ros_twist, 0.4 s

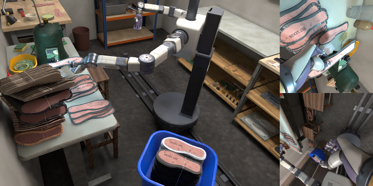R 535 -115 920, -41 91 2, 12 7 -99, 47, tips 15 15 125, 21 78 125, 4 78 125, -13 78 122, -27 80 109. L 646 646 911, 96 -26 2, -7 -21 97, 0, tips 16 -39 124, 21 -55 125, 4 -52 126, -12 -48 121, -27 -50 109. Base. Camera -236 1547 1706, 29 -70 -65, -90 -43 6

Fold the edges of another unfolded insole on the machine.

right_twist: {linear: {x: 0.000, y: 0.000, z: 0.000}, angular: {x: 0.00, y: 0.00, z: 0.00}}
right_gripper: {position: 0.048}
right_thumb: {thumb_x: 0.000, thumb_y: 0.000, thumb_z: 0.000}
right_index: {index_x: 0.000, index_y: 0.000, index_z: 0.000}
right_middle: {middle_x: 0.000, middle_y: 0.000, middle_z: 0.000}
right_ring: {ring_x: 0.000, ring_y: 0.000, ring_z: 0.000}
right_little: {little_x: 0.000, little_y: 0.000, little_z: 0.000}
left_twist: {linear: {x: -0.001, y: -0.001, z: 0.000}, angular: {x: 0.00, y: 0.00, z: 0.00}}
left_gripper: {position: 0.000}
left_thumb: {thumb_x: 0.000, thumb_y: 0.000, thumb_z: 0.000}
left_index: {index_x: 0.000, index_y: 0.000, index_z: 0.000}
left_middle: {middle_x: 0.000, middle_y: 0.000, middle_z: 0.000}
left_ring: {ring_x: 0.000, ring_y: 0.000, ring_z: 0.000}
left_little: {little_x: 0.000, little_y: 0.000, little_z: 0.000}
cmd_vel: {linear: {x: 0.000, y: 0.000}, angular: {z: 0.000}}
